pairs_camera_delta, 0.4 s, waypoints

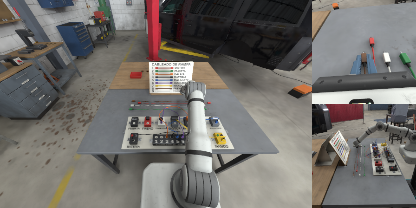R 441 -38 1014, 84 37 40, 2 72 -70, 14. Base. Head 0 46. Camera 1561, 0 -70 -72

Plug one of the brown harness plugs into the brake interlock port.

position x=-2 y=-6 z=-7 rotation rx=+0.0 ry=+0.2 rz=+0.5 grip=-14 | base forward=+0 left=+0 turn_left=+0.0
